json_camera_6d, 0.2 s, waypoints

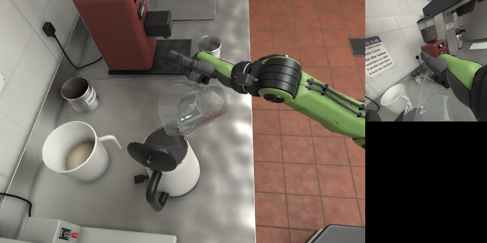R -6 -80 621, -74 47 49, -32 -88 35, 0, tips 65 95 79, 22 45 62, 5 47 58, -12 43 51. Camera 1706, -11 -49 -87
{"arm": {"position": [-0.006, -0.080, 0.621], "rotation": [-0.595, -0.102, -0.797, -0.322, -0.879, 0.352], "gripper": 0.000, "thumb": [0.065, 0.095, 0.079], "index": [0.022, 0.045, 0.062], "middle": [0.005, 0.047, 0.058], "ring": [-0.012, 0.043, 0.051]}}

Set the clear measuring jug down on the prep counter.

{"arm": {"position": [-0.015, -0.079, 0.623], "rotation": [-0.613, -0.050, -0.788, -0.355, -0.874, 0.332], "gripper": 0.000, "thumb": [0.064, 0.095, 0.079], "index": [0.022, 0.047, 0.059], "middle": [0.005, 0.048, 0.056], "ring": [-0.012, 0.045, 0.049]}}
